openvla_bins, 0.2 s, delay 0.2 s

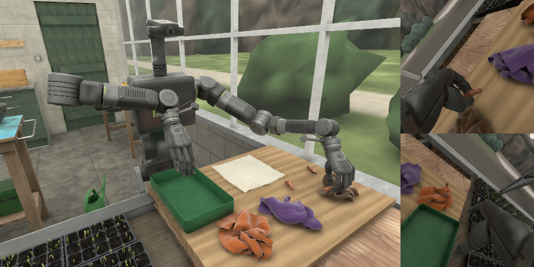R -54 103 808, 4 93 36, 42 31 -85, 96, tips 15 -12 123, 21 106 124, 4 106 125, -13 107 122, -28 104 102. L 490 198 878, 4 93 36, -13 -35 93, 12, tips 15 -32 124, 20 -59 125, 4 -59 125, -12 -54 122, -27 -56 109. Base. Camera 1379, -4 -93 -36

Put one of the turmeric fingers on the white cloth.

128 128 128 128 128 128 255 128 128 128 128 128 128 128 128 128 128 128 128 128 128 128 107 120 149 128 118 125 0 128 128 128 128 128 128 128 128 128 128 128 128 128 128 128 128 128 128
